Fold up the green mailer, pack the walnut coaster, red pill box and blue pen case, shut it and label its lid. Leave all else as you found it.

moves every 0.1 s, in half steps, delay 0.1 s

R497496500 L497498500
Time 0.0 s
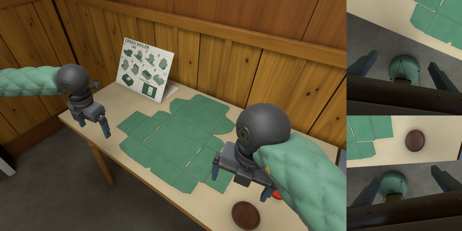C543 R536619309500600500589500453110e574583190 L424633371500600500589500454110e300595378

hold
L499498496499498498500
L502496489495496496500
L504496485492492493500e503502500
L507496480490488493500e498504501
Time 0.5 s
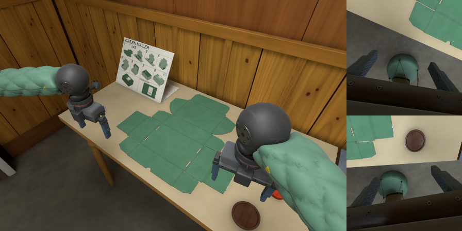C543 R536619309500600500589500453110e574583190 L425632369502600497590497457110e299595378

L510496473486486491500e498506501
L510494467482484489500e497504500
L512490463478480487500e493500498
L516486458475474486500e492504499
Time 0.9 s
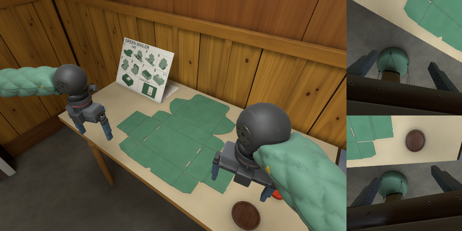C543 R536619309500600500589500453110e574583190 L428632363511598485594485469110e297594377

L518480451469470486500e492508499
L520476447465468486500e492510499
L523470448460466487500e490504497
L524462445456462488500e488506497
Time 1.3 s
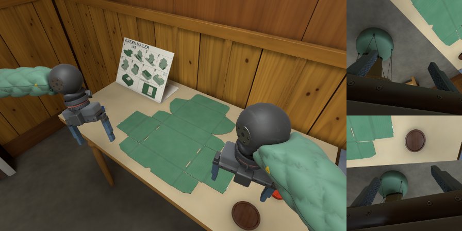C543 R536619309500600500589500453110e574583190 L433627352526590465596471498110e294594376

L525452446450458490500e485508496
L526444448444454492500e484506495
L527436452439452496500e484506495
L528426457433450498500e481508494
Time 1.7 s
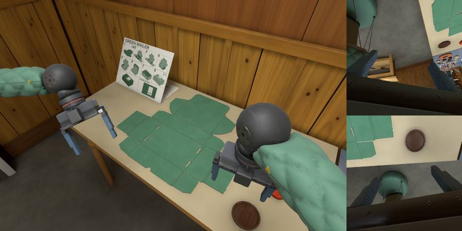C543 R536619309500600500589500453110e574583190 L439618342543573447589473535110e290594375

L528420467430450500500e482504493
L526414478422450503500e480506493
L524408489418450507500e478512494
L524406505413448510500e477510492
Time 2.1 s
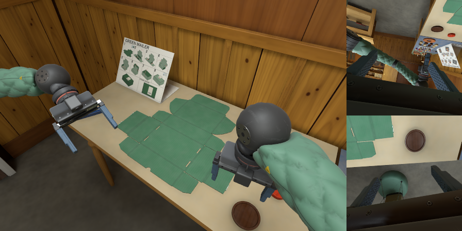C543 R536619309500600500589500453110e574583190 L446598336567538436565511575110e284594372

L520410520407450512500e476508491
L516412535401452514500e476510491
L512420549399456516500e477512492
L507430562395456516500e478512491
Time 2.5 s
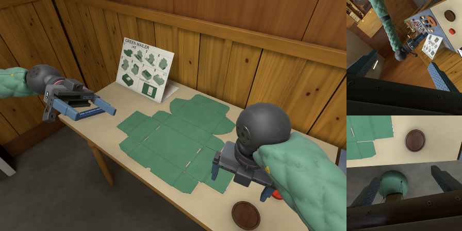C543 R536619309500600500589500453110e574583190 L449582342584508447537563568110e279594370

L502444573392458516500e476512491
L498460584392460516500
L496476591391460514500
L494494589398460514500
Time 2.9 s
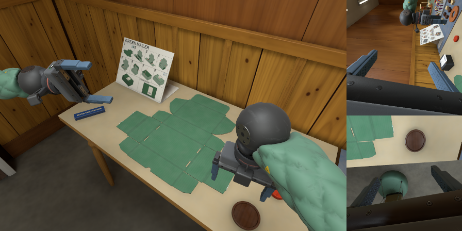C543 R536619309500600500589500453110e574583190 L450571361598487483512599497110e271595367

L498514587405460514500
L502530579416460515500e509502506
L510544567434462519500e525500514
L516554555448464524500e536492518
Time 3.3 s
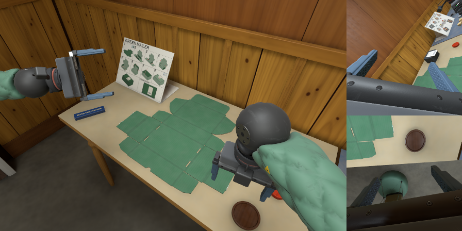C543 R536619309500600500589500453110e574583190 L450576377599496514511583445110e271595366

L522564539458468531500e547488522
L521570524468472537500e554488525
L518574511476476541500e559488526
L513576500480480543500e561488524
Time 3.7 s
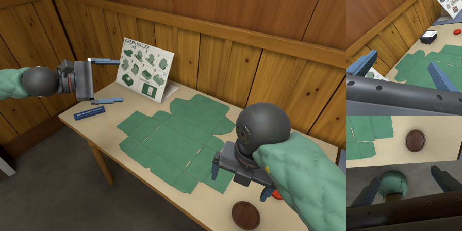C543 R536619309500600500589500453110e574583190 L455593385589530534507565424110e281592371

L506574488481486544500e561486522
L499572478482490546500e560486520
L491568472482494546500e559492518
L488562467482496546500e556492518
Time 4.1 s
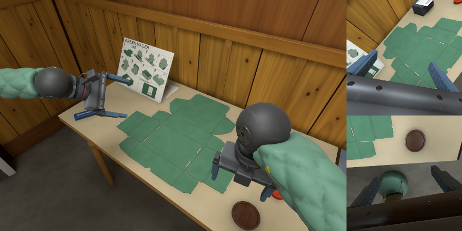C543 R536619309500600500589500453110e574583190 L456609381571562534493554416110e292589375

L481556462484498545500e555494516
L478546457485502544500e554496515
L474540455486504541500e550498513
L474534455487506540500e550498513
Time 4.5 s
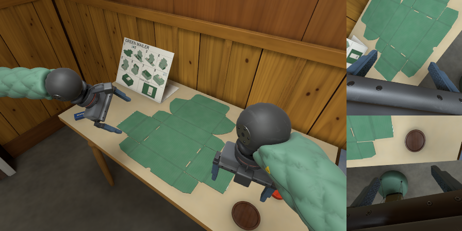C543 R536619309500600500589500453110e574583190 L452620372547585525478539411110e302587377

L472528456486508538500e546496511
L472520459486508535500e544498509
L472514463490508530500e538498507
L474510465492508529500e533500508
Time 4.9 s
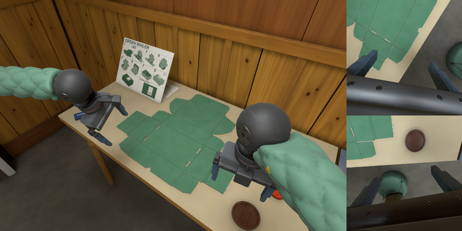C543 R536620309500600500589500453110e574583190 L447625364527595516465525409110e308586378

L476506468492508526500e535498506
L480504473491506522500e530504507
L480502477493506518500
L481500482495506514500
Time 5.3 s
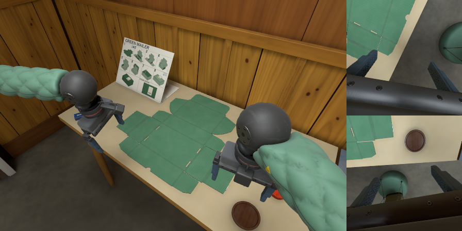C543 R536619309500600500589500453110e574583190 L443627358510599509457512410110e314585379

L488498487497504510500
L491498492498502507500
L494498495499502506500
hold
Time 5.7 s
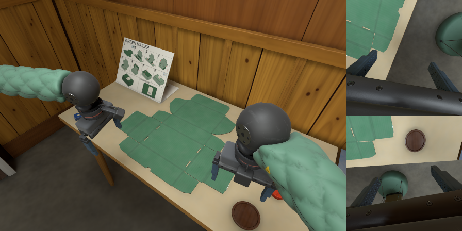C543 R536619309500600500589500453110e574583190 L441627356504600506454507412110e316584379

hold
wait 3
L496496498
hold
L496496498
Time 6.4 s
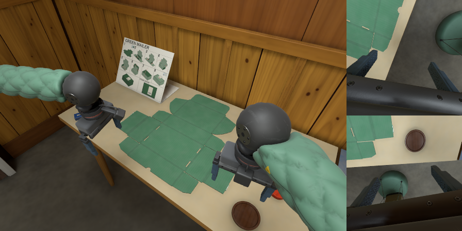C543 R536619309500600500589500453110e574583190 L440627356503600507454507412110e316584379

hold
hold
R477502540500528503460
R456508581498558507460
R444510602496570508460e482462613
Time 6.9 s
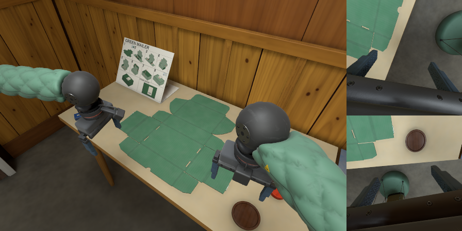C543 R533620315498600500581502441094e574580199 L440627355503600507454507412110e316584379

R445510601498570507467e477464607
R446506598498570507500e476472605
R448506597499570508500e474476605
R449506596500568507500e470478600
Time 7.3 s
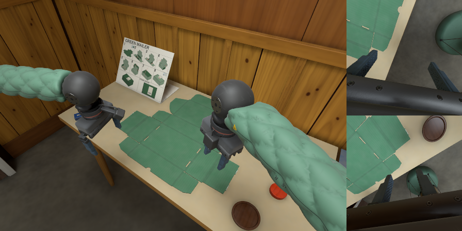C543 R522623337492600499540502409050e568573220 L440627356503600506454507412110e316584379

R448508597500570507500e466482601
R446510598499570508500e463486600
R446510598499570508500e459486598
R448508597498568507500
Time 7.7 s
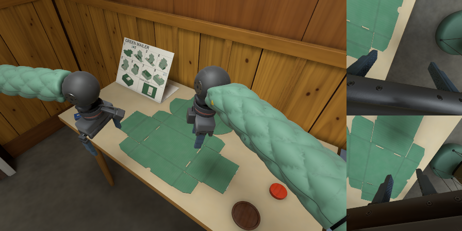C543 R512625355487599503496502400050e563569235 L440627356503600507454507412110e316584379

R451506592499566506500
R468502557501542504500
hold
R500496497
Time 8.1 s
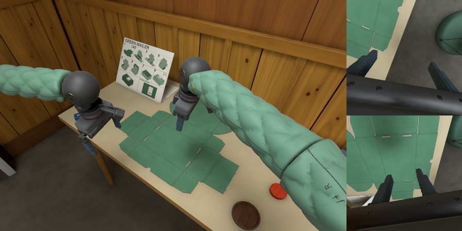C543 R503627373485599507453499412050e555566250 L440627356503600506453507412110e316584379

hold
hold
hold
R497496500
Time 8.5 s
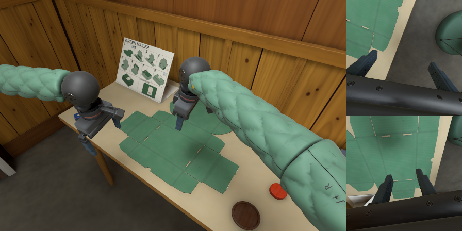C543 R503627373485598508454500411050e555566250 L440627356503600507454507412110e316584379

R496494498
hold
hold
hold
